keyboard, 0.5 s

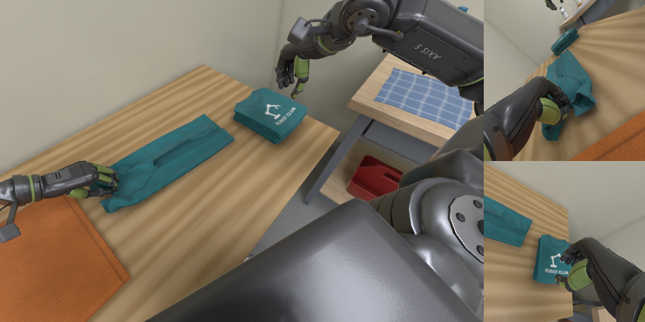R 117 284 421, 0 100 1, -47 -1 88, 32, tips 15 24 124, 21 70 125, 4 71 126, -12 71 122, -28 73 109. L -363 477 237, 22 96 19, -72 29 -63, 1, tips 16 -43 121, 21 -57 125, 4 -60 124, -13 -57 121, -28 -59 109. Base. Head -28 55. Camera 496, 0 82 57, 100 0 0

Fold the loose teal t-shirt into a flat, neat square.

L> d1 f2 w1 k6 j6 z4 thumb 0 5 1 index 0 -1 2 middle 0 0 1 ring 0 2 0 little 0 2 0
